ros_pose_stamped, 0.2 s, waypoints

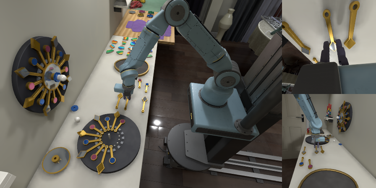R 550 80 840, 0 0 -100, 100 0 0, 17. Base. Camera 435 662 1514, 5 -68 -73, -99 -14 6
pose: {position: {x: 0.5501, y: 0.0796, z: 0.8398}, orientation: {x: -0.707, y: -0.707, z: -0.002, w: 0.001}}
gripper: {position: 0.0168}
base: {forward: 0.0000, left: 0.0000, turn_left: 0.000}

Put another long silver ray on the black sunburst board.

pose: {position: {x: 0.5505, y: 0.0784, z: 0.8303}, orientation: {x: -0.708, y: -0.707, z: -0.001, w: 0.000}}
base: {forward: -0.0001, left: 0.0000, turn_left: 0.000}
